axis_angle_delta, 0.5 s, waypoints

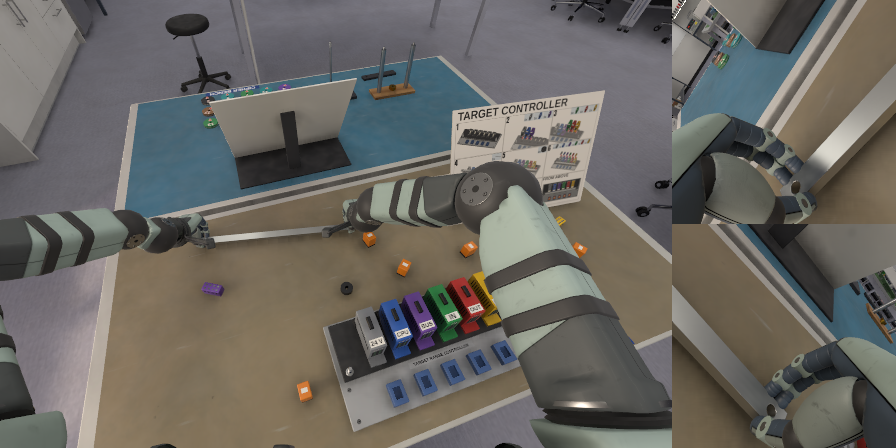R 622 -37 840, 5 0 -100, 99 12 5, 15, tips 13 23 104, 19 51 105, 6 51 105, -8 34 53. L 576 347 840, 5 0 -100, -99 -12 -5, 15, tips 12 -23 104, 20 -51 104, 5 -51 105, -8 -34 53. Base. Head 0 53. Camera 132 2 1492, 60 0 -80, 0 -100 0

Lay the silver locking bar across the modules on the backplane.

right position: -4.6 -5.3 7.5; rotation: 0.28 -0.06 -0.96 1.5; gripper: 0.0; thumb: 0.2 2.0 -0.7; index: -0.1 -1.1 -0.4; middle: -0.1 -1.0 -0.4; ring: 0.0 0.0 -0.3
left position: -3.6 -5.4 7.5; rotation: -0.02 -0.19 -0.98 1.5; gripper: 0.0; thumb: 0.2 -1.9 -0.6; index: -0.1 0.7 -0.3; middle: -0.1 1.2 -0.5; ring: 0.0 0.0 -0.3
base: 0.0 0.0 0.0
